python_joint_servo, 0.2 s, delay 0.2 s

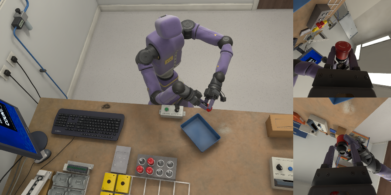R joints 65 20 -16 102 -130 103 146, 479 -96 246, 57 43 -70, -81 42 -41, 42. L joints 97 27 -96 87 -46 5 90, 493 -83 227, 44 -88 -18, 69 21 69, 32. Torso joints 292. Camera 898 -565 1421, -47 20 -86, 59 80 -14
right.servo_j([1.136, 0.349, -0.283, 1.783, -2.268, 1.789, 2.551])
right.gripper.move(0.042)
left.servo_j([1.685, 0.478, -1.683, 1.518, -0.794, 0.085, 1.576])
left.gripper.move(0.032)
torso.move(0.292)

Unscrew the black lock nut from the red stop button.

right.servo_j([1.132, 0.338, -0.272, 1.782, -2.275, 1.800, 2.608])
right.gripper.move(0.000)
left.gripper.move(0.000)
